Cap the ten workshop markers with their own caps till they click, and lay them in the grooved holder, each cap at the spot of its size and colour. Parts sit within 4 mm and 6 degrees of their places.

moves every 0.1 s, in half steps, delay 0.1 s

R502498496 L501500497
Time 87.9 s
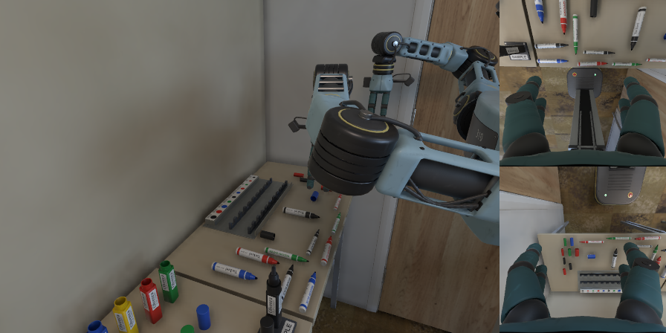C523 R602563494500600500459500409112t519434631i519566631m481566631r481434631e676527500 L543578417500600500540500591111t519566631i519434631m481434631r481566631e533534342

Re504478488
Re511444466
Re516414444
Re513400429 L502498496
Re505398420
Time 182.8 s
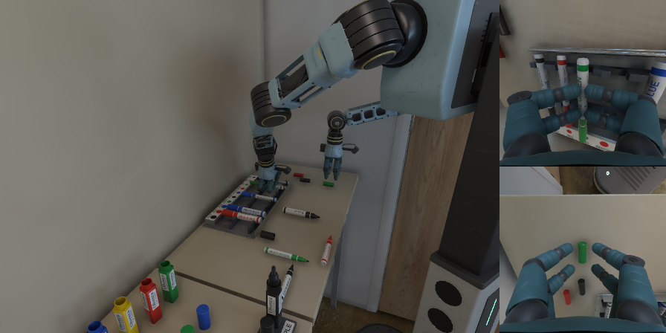C523 R578629525500600499459499409026t518479631i519521631m481521631r481480631e648549507 L515639515512594531460534415002t519509607i519491607m481491608r481509608e513539436

Lt500503500i500497500m500497500r500503500
Lt500505500i500495500m500495500r500505500
Lt500509501i500491501m500491500r500508500
Lt500510502m500493501r500509501
Lt500509502i500495501r500505501
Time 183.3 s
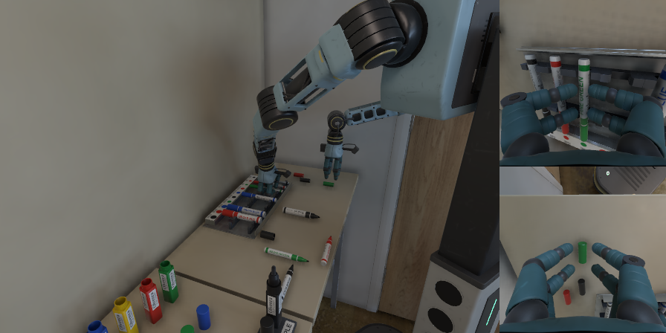C523 R578629525500600499459499409026t518479631i519521631m481521631r481480631e648549507 L515641515512594531460533415014t519515608i519485608m481485608r481515608e517541438

L501500494500500500500t500507502
hold
Lt500502500
Lt500496498i500505498m500505498r500495498
Lt500491495i500510494m500510494r500489494
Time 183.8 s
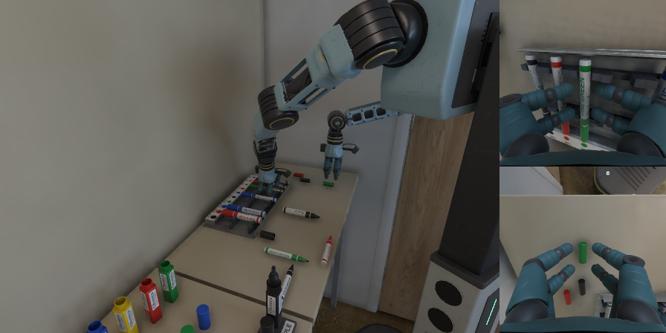C523 R578629525500600499459499409026t518479631i519521631m481521631r481480631e648549507 L515641515511594531460533414024t519522609i519482608m481482609r481519609e517541438

Lt500488493i500515490m500515489r500484489
L499500496t500499502i500496502m500496502r500503502
R499500498 Lt500503503r500509505
Lt500505504r500512507
Lt500504502r500506503
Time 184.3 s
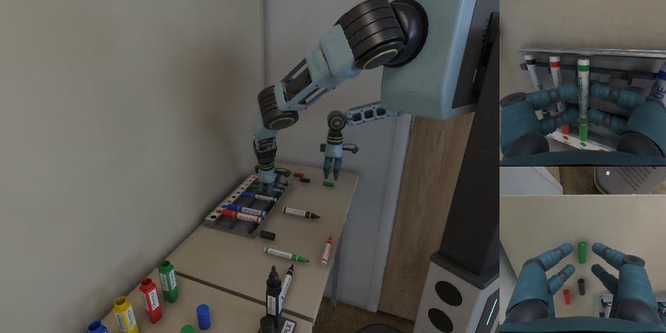C523 R578629525500600499459499409026t518479631i519521631m481521631r481480631e648549507 L515641515511595530460532414016t519518609i519485607m481485607r481515608e517541438

R501498497 Lr500502501
hold
hold
R501506497 L499486491
R501518497 L496472486t500500499
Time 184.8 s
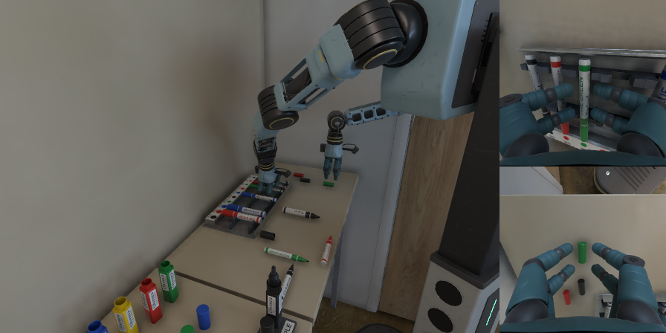C523 R578629525500600499459499409026t518479631i519521631m481521631r481480631e648549507 L515641515511595531460533414022t519520610i519482609m481482609r481519609e517541438

R501538497 L493448478
R502554496t500505500i500495500m500494500r500505500 L489434472501504502500t500499499
R503554498 L480440463500522507500
R503542498t500505500i500495500m500494500 L469460453500544514500t500499500e451458470
R502522499t500506500i500495500m500494500r500505500 L450478439499576524500e460470464
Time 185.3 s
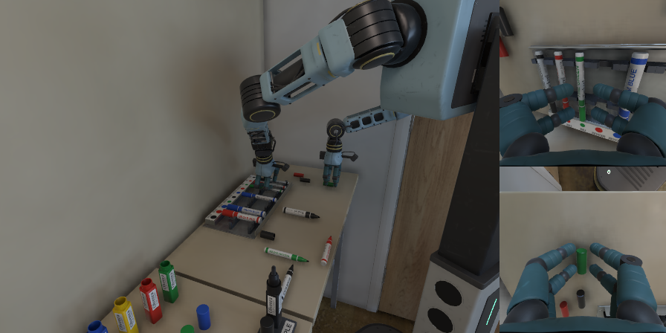C523 R578638525500600499459499409018t518483631i519517631m481517631r481483631e645551505 L512632510511595531455532417021t519519609i519481609m481482609r481519609e506534432

R502510499t500505500i500495500m500494500r500505500 L434488426500600533500e461474459
Rt500506500i500495500m500499500r500499500 L423492416500618536500
Rt500506500i500495500 L417494411498626537500
Rt500506500i500495500m500500499r500500499 L416494409497628535500
Rt500505500i500495500 L418492412498626533500
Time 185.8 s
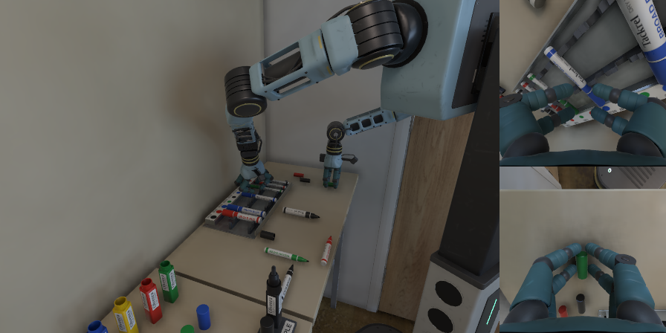C523 R578640525500600500459499409003t518492631i519510631m481515632r481483631e644551504 L498630495509597524406516470021t519519609i519481609m481482609r481519609e498528423

Ri500495500 L427494421497614528500
Rt500502499i500497499m500496499r500503499 L441494436498596523500
Rt500505497i500493496m500491497r500508497 L463496458498564516500
Rt500508496i500489494m500486495r500513496 L480496477498536508500
Rt500508496i500488494m500486495r500513495 L493498490
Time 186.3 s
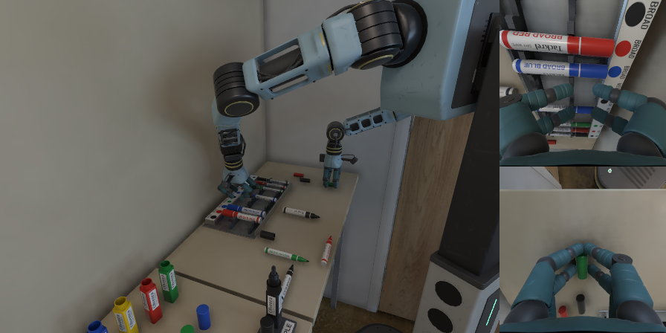C523 R577640525500600500459500409000t518495631i519507631m481514631r481484631e643551504 L485629481506598517407500537021t519519609i519481609m481482609r481519609e493526414

hold
hold
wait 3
L504496499
Rt500502500i500497499m500496499r500504499
Rt500501500i500498499 L504496499
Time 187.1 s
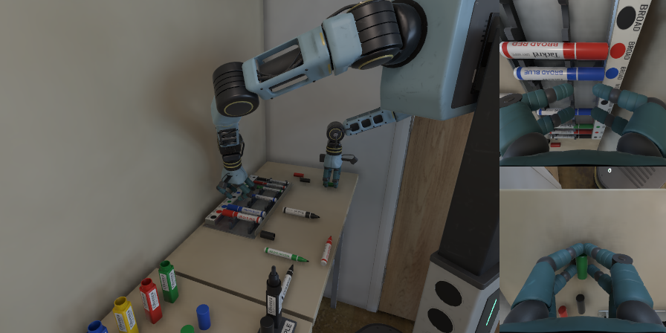C523 R577640525500600500459500409000t518495630i519507631m481513631r481484631e644551504 L485629480506598516409499540021t519519609i519481609m481482609r481519609e493525413

Rt500501499
Rt500504497i500493496m500491496r500509497
Rt500507496i500488494m500487494r500513495
hold
Rt500507497r500513495
Rm500488495 Lt500505507i500495507m500494507r500505507
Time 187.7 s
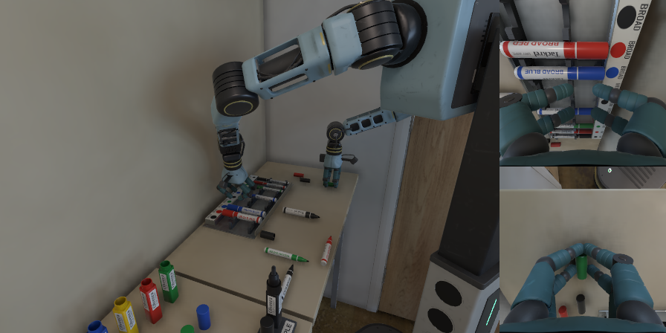C523 R578640525500600500459500409000t518495630i519507630m481513631r481484631e644551504 L485629480506598516409499540021t519519609i519481609m481482609r481519609e493525413

Lt500519518i500480519m500480519r500520518
Lt500534521i500463522m500463522r500536522
Lt500539514i500462516m500462516r500538516
Rt500506497i500490495 Li500469506m500469506r500531506
Lt500515500m500483500
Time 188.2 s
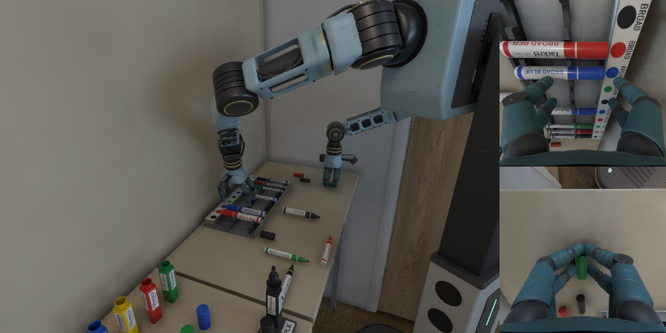C523 R578640525500600500459500409000t518495630i519507630m481513631r481484631e644551504 L485629480506598516409499540095t518557632i519446632m481446632r481554632e493525413

Rt500505497
Ri500491495
Rt500502498i500495497m500492497r500509497 L503498498t500495500i500506500m500505500r500495500
Rt500499500i500500499m500496499r500505499 L508496490499508503500t500488500i500512500m500511500r500488500
L517494475499520506500t500489500m500511500
L538486437497548509500t500489499i500510499m500510499r500490499
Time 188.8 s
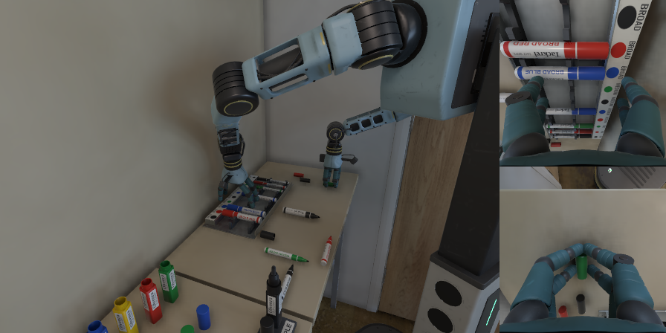C523 R578640525500600500459500409000t518494630i519507630m481513631r481484631e644551504 L485629480506599516409499541104t518560632i519439632m481439632r481561632e493525413

Rt500501500 L559482397495576515500t500489499i500510499m500510499r500490499
Rt500504499i500494498m500491497r500509497 L580482359494604516500t500489500i500511500m500510500r500489500e476452408
Rt500507497i500490496m500487495r500513495 L592488339492620517500t500487500i500512500m500512500r500489500
L599494327491630515500t500487500i500512500m500512500r500488500
Rt501500500i500499500m500496499r500505499 L602502325490632514500t500488500i500512500m500511500r500489500
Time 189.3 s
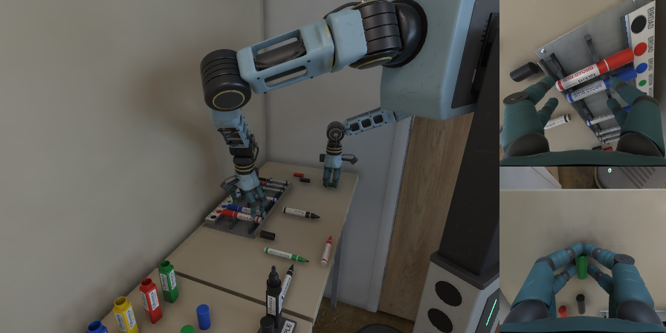C523 R578640525500600500459500409000t518495630i519507629m481513631r481484631e644551504 L496626460503599511442493581071t518543631i519455631m481455631r481545631e489518399

Rt500499500 L600510329489630512500t500488500i500512500m500512500r500489500
L596518341488622508500t500488500i500512500m500512500r500488500e514502424
Ri500499499m500495498 L575518374490598507500t500489500i500512500m500512500r500488500e515508442
Rt500503499i500497498m500493497r500507497 L553516413492568503500t500495500i500511500m500512500r500488500e512510461
Rt500506497i500492496m500489495r500512495 L530508451496538501500t500496500i500506500m500506500r500494500
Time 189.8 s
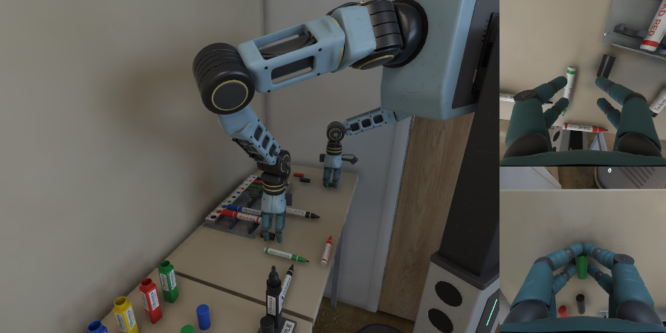C523 R578640525500600500459500409000t518493630i519507630m481513631r481484631e643551504 L515628427500600502526498597035t518524631i519472631m481472631r481529631e490516381

Rt500507497i500491496m500487495r500513495 L515504478i500505500m500505500r500494500
Rt500501500i500499500m500496499r500505499 Lt500492498i500510497m500510497r500490497
Lt500499500i500502500m500502500r500498500
Rt500500501 Lt500501500
Rt500501499m500495498 Lm500497501
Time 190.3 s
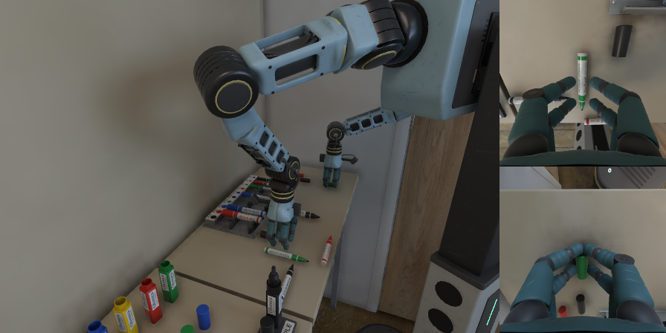C523 R578640525500600500459500409000t518494630i519507630m481513631r481484631e643551504 L518629421500600500542500591017t519516630i519483630m481483630r481517630e491516379

Rt500501499
R503498501t500503498i500496498m500493497r500507497 L503500501
R503490501t500501500i500498499m500495498r500505498 L503508501i500499500
R503478501 L502518499
R502454499t500501500 L502538499
